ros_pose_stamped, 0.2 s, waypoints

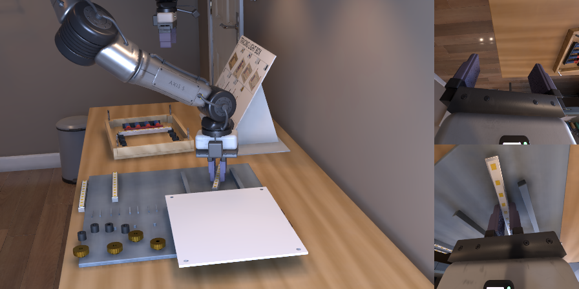R 461 -335 23, 0 0 -100, 100 0 0, 13. L 223 405 230, 0 0 -100, 0 -100 0, 94. Base. Camera 595 -1625 521, -10 95 -31, 100 9 -3
right_pose: {position: {x: 0.4612, y: -0.3351, z: 0.0226}, orientation: {x: -0.708, y: -0.707, z: -0.001, w: 0.000}}
right_gripper: {position: 0.0127}
left_pose: {position: {x: 0.2227, y: 0.4055, z: 0.2300}, orientation: {x: -1.000, y: -0.002, z: 0.000, w: 0.002}}
left_gripper: {position: 0.0940}
base: {forward: 0.0000, left: 0.0000, turn_left: 0.000}

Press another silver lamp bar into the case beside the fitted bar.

right_pose: {position: {x: 0.4589, y: -0.3332, z: 0.0664}, orientation: {x: -0.711, y: -0.703, z: -0.002, w: -0.002}}
right_gripper: {position: 0.0000}
left_pose: {position: {x: 0.2234, y: 0.4051, z: 0.2299}, orientation: {x: -1.000, y: -0.002, z: -0.001, w: -0.002}}
base: {forward: 0.0001, left: -0.0003, turn_left: 0.000}
